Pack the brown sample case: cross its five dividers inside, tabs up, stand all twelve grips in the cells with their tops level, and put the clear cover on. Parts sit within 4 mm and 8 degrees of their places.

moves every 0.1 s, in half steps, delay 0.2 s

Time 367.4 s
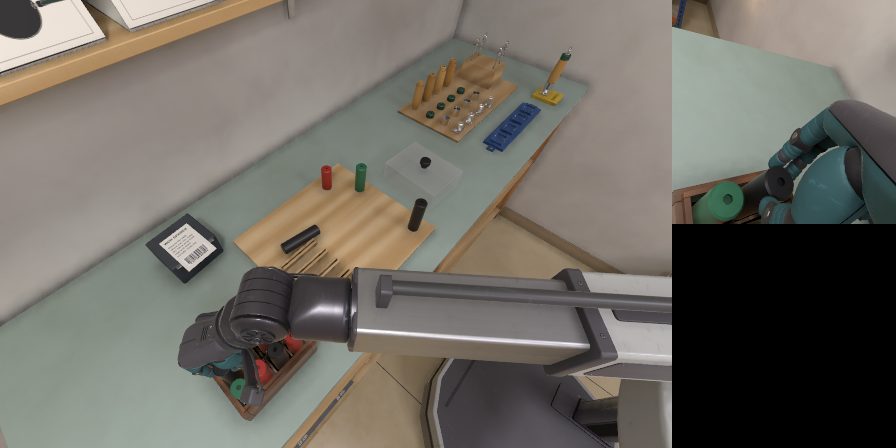C554 R451637277503600496400503498023t515527622i524565623m506565623r492528565l484531557e502586282

hold
hold
R499500502498502499500t501511497i499494498m500495498
Rt500504499i500498499m500498499r500500499
R501500503500502500500t500499500i500501500m500501500r500500501
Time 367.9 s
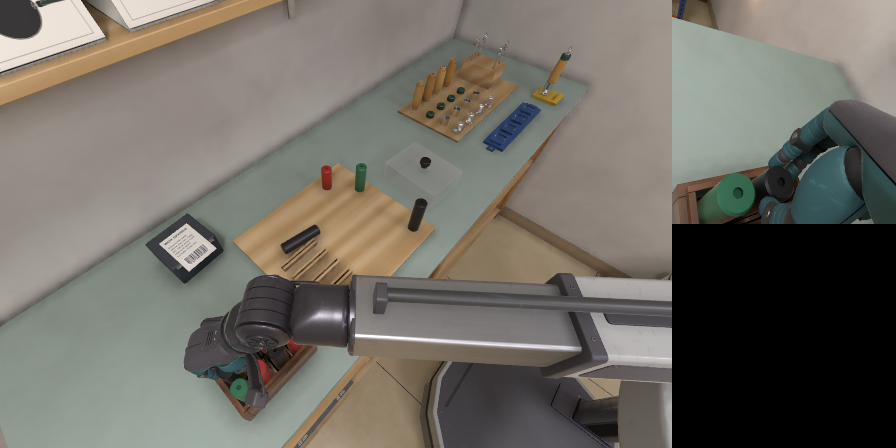C554 R451641277503600495400503498023t515527622i524565623m506565623r492528565l484531557e502590282

Rr499500500
Rt500499500i500501500m500501500r500500499
Rt500499500i500501500m500501500r500500499
Rt500498500i500502500m500502500
Rm500502500
R499494502
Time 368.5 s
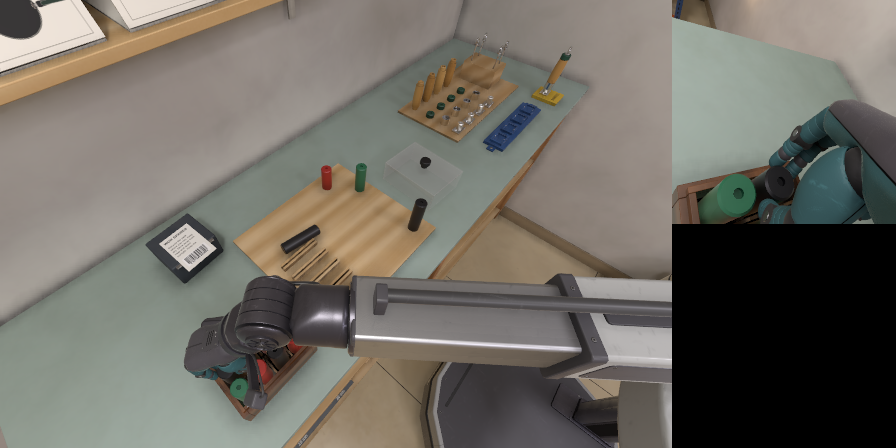C554 R451641277503600495400503499027t515525622i524568623m507567623r492528566l484531557e502590282

R501474504t500496500i500506500m500506500r500500503l500500502
R509456511t500492500i500509500m500509500r500500505l499500505
R535454535t500492500i500509500m500509500r499502508l499501510
R564464560t500495500l499501507
R580478576r499501504l500500503
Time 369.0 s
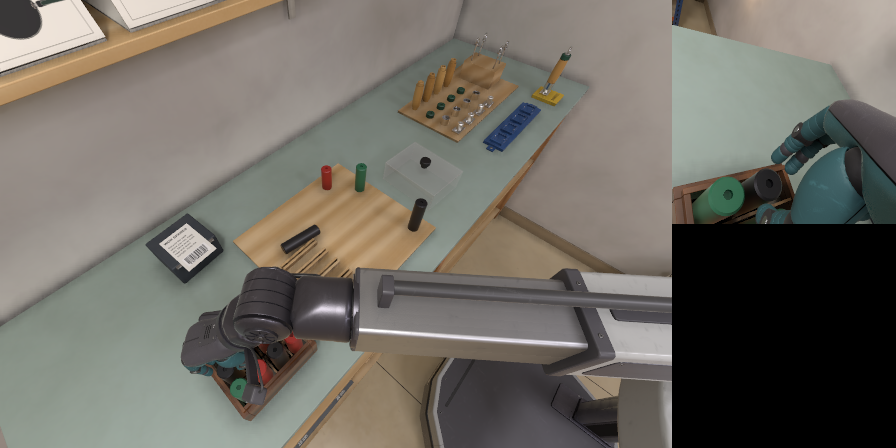C554 R454634280503600495400503499043t515518622i524577623m507576623r492529571l483531562e505584284

R585488579502498501500r500501503l500501502
R583494579r500501503l500501502
R582498581l500501505
R582500581r500501502
R582500581503498499500
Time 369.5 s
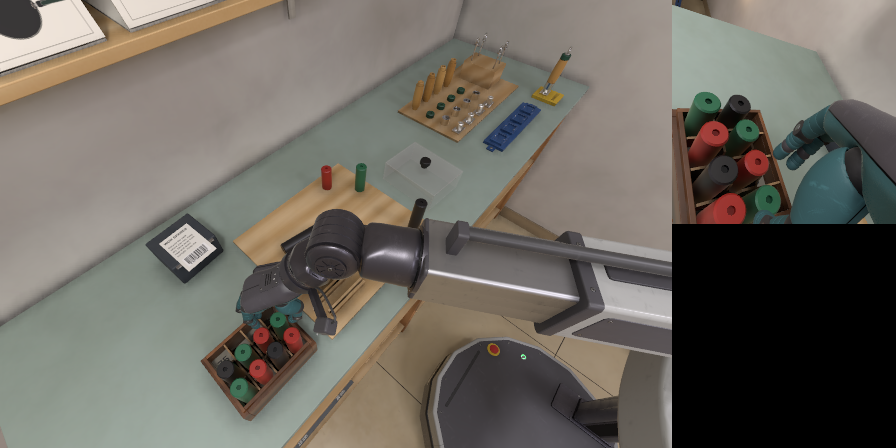C554 R473630298501600496400501498047t515516622i524579623m507578623r492531577l482532567e523581297

R583500579
R584500581
R584500581
R584500581502500501500
R583502579
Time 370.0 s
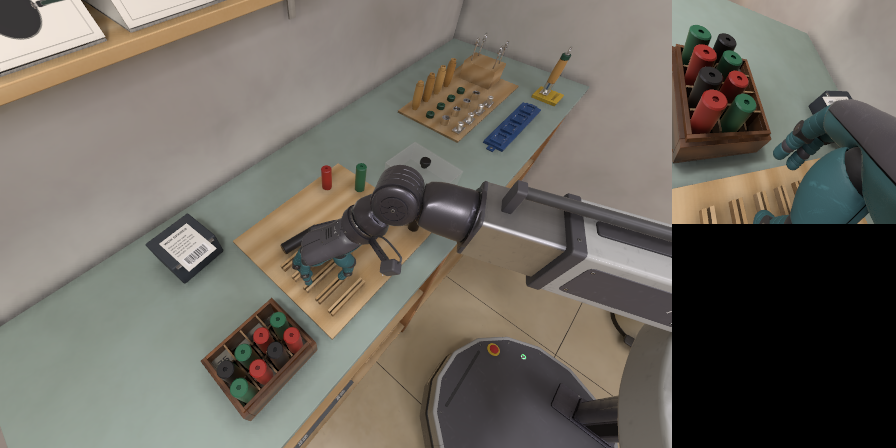C554 R497630320501600497400501497047t515516622i524579623m507578623r492531578l482532570e547582316

R585502579503498499500
R584500581
R582500581
R582502581
R584502581503500499500
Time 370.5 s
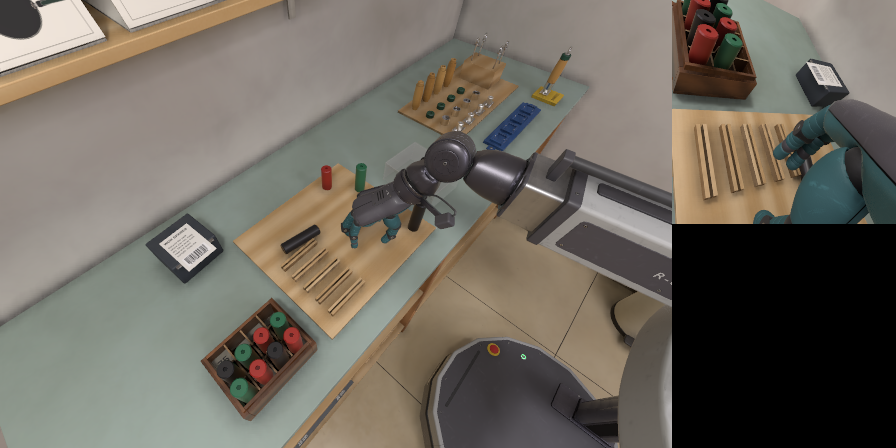C554 R517630338500600498400500496047t515516622i524579623m507578623r492531578l482532570e563582328

R584502581
R582502581503498499500
R581506580
R578510575
R559516558
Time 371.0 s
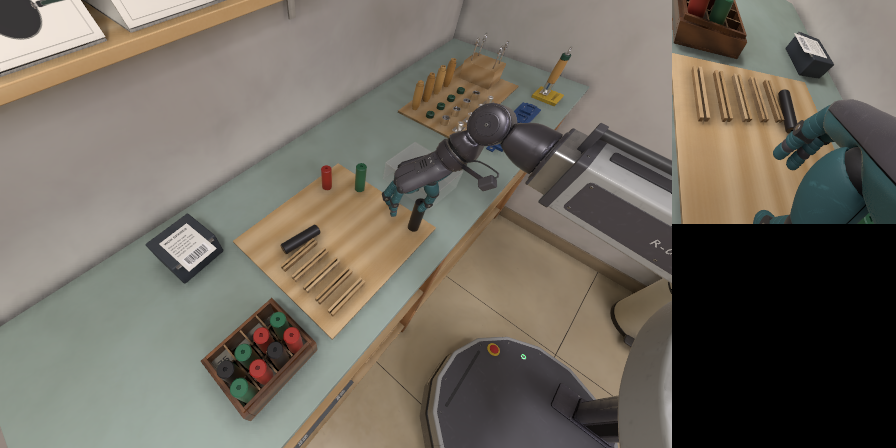C554 R539631358500600500400500495047t515516622i524579623m507578623r492531578l482532570e582582344

R538520538
R516514520
R506506508
hold
hold
